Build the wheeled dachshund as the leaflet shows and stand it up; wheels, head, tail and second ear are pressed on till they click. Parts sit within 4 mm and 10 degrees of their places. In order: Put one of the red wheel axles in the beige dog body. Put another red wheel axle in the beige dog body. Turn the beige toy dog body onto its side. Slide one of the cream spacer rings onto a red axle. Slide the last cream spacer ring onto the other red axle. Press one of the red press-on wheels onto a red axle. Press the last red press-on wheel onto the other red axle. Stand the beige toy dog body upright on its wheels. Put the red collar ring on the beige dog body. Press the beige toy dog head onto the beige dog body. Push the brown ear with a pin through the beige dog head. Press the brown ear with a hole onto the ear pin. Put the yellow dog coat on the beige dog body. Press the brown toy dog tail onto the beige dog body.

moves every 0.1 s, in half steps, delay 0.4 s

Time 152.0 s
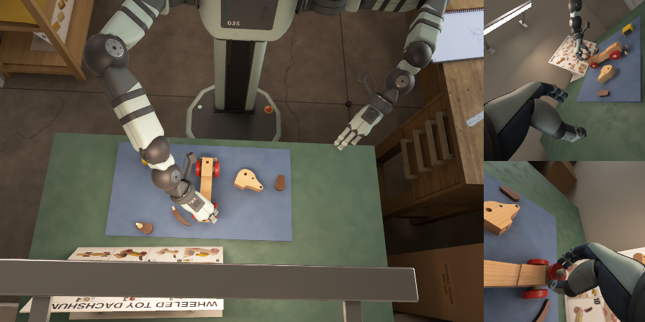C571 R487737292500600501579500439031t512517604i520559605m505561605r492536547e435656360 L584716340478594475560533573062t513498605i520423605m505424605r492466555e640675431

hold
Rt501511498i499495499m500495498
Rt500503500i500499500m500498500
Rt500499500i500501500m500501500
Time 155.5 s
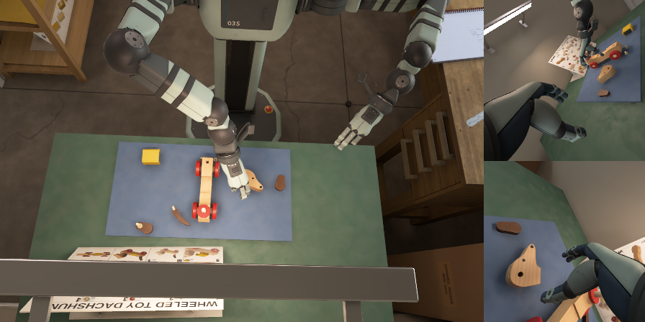C571 R513738315500600501538501407072t512497605i520582605m505582605r492534556e447650358 L584716340478594475560533573062t513498605i520423605m505424605r492466555e640675431

R496508502
hold
hold
hold
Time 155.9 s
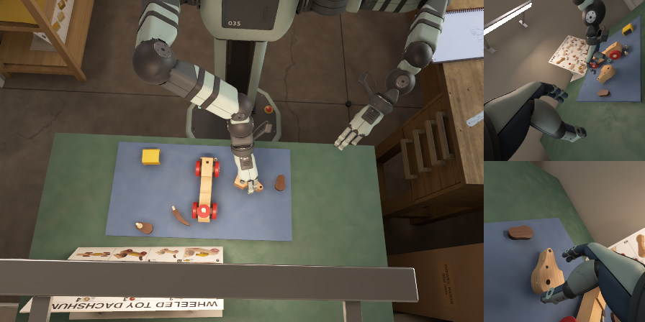C571 R519746320500600501524501403072t512497605i520582605m505582605r492534556e460654355 L584716340478594475560533573062t513498605i520423605m505424605r492466555e640675431

R498500502
R498514502
R496530504e502530494
R498536504
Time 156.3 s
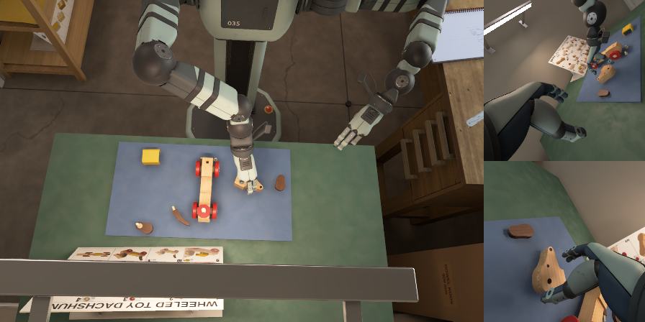C571 R519747320500600501524501403072t512497605i520582605m505582605r492534556e460655355 L584716340478594475560533573062t513498605i520423605m505424605r492466555e640675431

R496532502498500498500
R498518502
hold
hold
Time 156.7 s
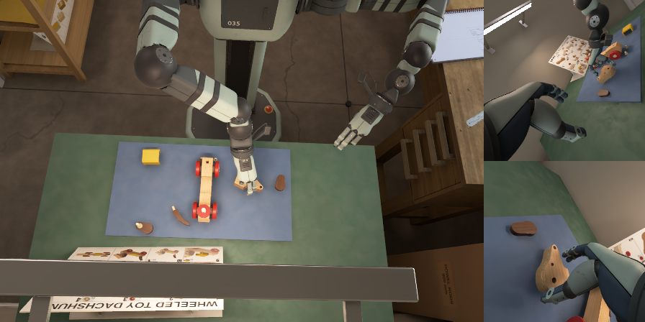C571 R519751320500600501524501403072t512497605i520582605m505582605r492534556e460658355 L584716340478594475560533573062t513498605i520423605m505424605r492466555e640675431

R498500504
Ri500499500m500498500
Rt500504500i500496500m500495500
hold
Ri500496500m500495500
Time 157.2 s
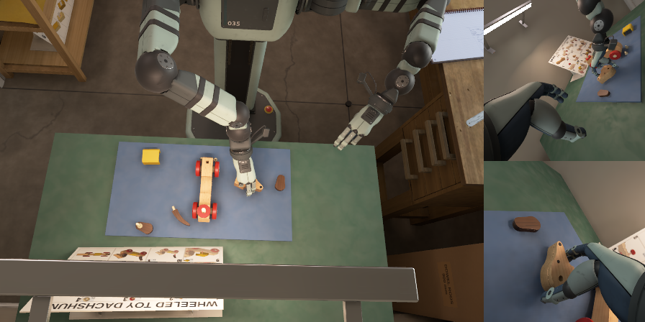C571 R519754320501600500524500403072t512497605i520582605m505582605r492534556e460661354 L584716340478594475560533573062t513498605i520423605m505424605r492466555e640675431

Rt500503500i500496500m500495500
Rt500503500i500496500m500495500
Rt500503500i501496500m500495500
Rt500503500i501496500m500495500
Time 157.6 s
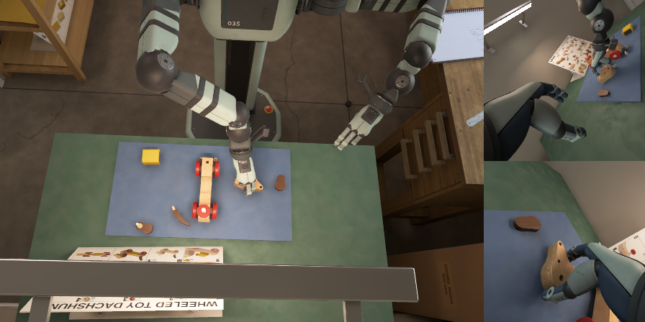C571 R519754320501600500524500403065t512501605i519578606m505578605r492534556e460661354 L584716340478594475560533573062t513498605i520423605m505424605r492466555e640675431

Rt500503500i500501500m500495500
Rt500498500i500501500m500495500
Rm500495500
Rt500503500i500498500m500499500
